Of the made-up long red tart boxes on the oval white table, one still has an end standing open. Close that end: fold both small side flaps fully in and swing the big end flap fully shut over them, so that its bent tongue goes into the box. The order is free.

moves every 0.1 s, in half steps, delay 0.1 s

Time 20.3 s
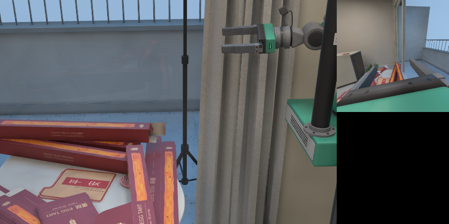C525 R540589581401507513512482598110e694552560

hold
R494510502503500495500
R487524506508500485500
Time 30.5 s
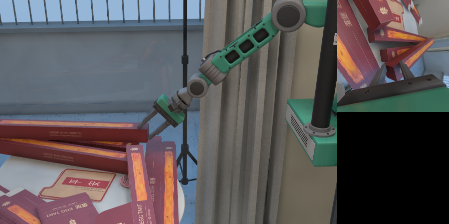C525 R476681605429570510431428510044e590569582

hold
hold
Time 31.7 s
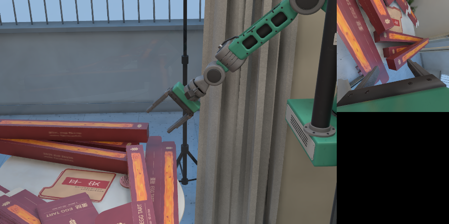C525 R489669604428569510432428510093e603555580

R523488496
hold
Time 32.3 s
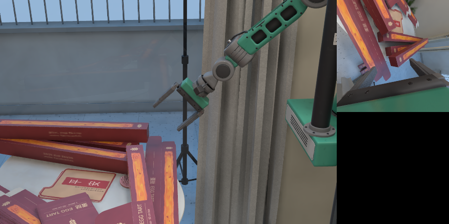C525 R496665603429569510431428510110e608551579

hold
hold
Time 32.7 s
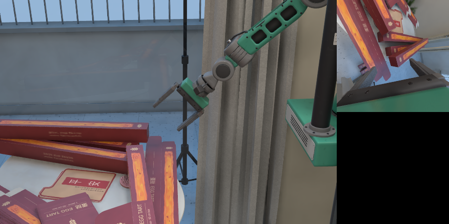C525 R496665603429569510431428510110e608551579

hold
hold
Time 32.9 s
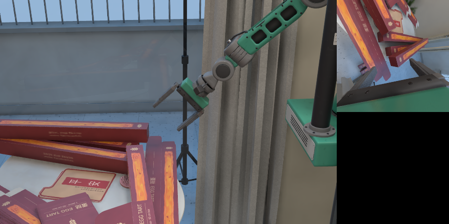C525 R496665603429569510431428510110e608551579

done
